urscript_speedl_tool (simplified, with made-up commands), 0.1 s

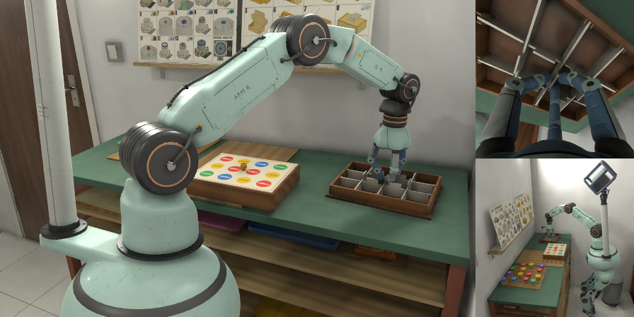R 393 486 1022, -3 100 -1, 83 2 -56, 14, tips 0 -16 146, 12 8 147, -13 8 146. Base. Camera 535, -2 37 93, 100 5 0

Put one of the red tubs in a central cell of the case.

speedl(in_tool([0.000, 0.000, 0.000, 0.00, 0.00, 0.00]), a=5)
rq_move(228)
set_thumb([0.000, 0.000, 0.000])
set_index([0.000, 0.000, 0.000])
set_middle([0.000, 0.000, 0.000])
set_base([0.000, 0.000, 0.00])
